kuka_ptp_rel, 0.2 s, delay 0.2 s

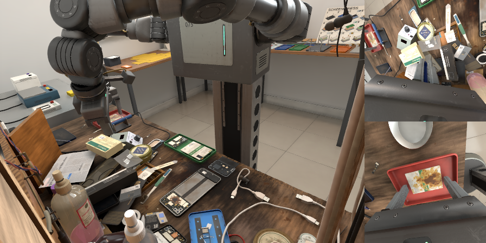R joints 107 62 -123 134 -72 -6 76, 360 -385 24, 0 0 -100, -99 14 0, 91. L joints 108 -4 -111 59 -70 45 119, 571 -27 166, -22 -26 -94, 60 73 -34, 8. Torso joints 618. Base. Camera 819 455 425, -66 -59 -47, -62 78 -11

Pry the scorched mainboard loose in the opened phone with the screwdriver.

R: PTP_REL {A1 1.64, A2 -5.64, A3 2.96, A4 0.15, A5 -0.38, A6 4.03, A7 6.01}
L: PTP_REL {A1 -0.01, A2 0.00, A3 0.07, A4 0.09, A5 -0.01, A6 -0.10, A7 0.09}
L: GRIP(0.2)
